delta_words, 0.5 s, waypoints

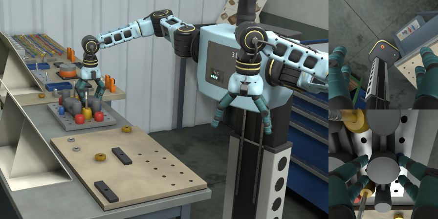R -270 748 2137, 0 100 -1, 89 0 45, 46, tips 20 -31 130, 19 32 131, -19 34 131, -19 -34 131. L 218 497 1273, 0 100 0, -98 0 21, 112, tips 19 66 131, 19 -66 131, -19 -66 131, -19 66 131. Base. Camera 831, 2 35 94, 100 -5 0

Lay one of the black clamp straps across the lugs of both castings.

R right 2 up 74 near 32 tipaway 0 open 5t499497500i500502500m500500500r500500500 L left 1 up 1 away 1 tipaway 0 B500500500
